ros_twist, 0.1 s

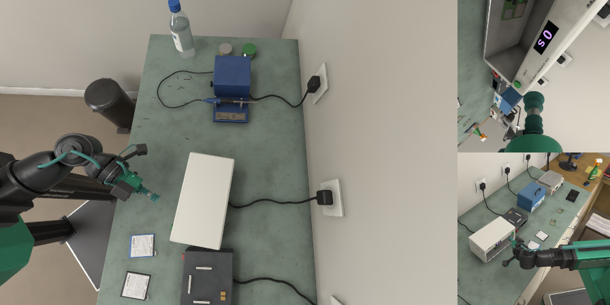R 275 556 141, 90 21 -39, 6 81 59, 40. Camera 399 668 600, -20 19 -96, 68 74 0

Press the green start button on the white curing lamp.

twist: {linear: {x: 0.047, y: -0.085, z: -0.058}, angular: {x: 0.40, y: -0.58, z: -0.13}}
gripper: {position: 0.040}
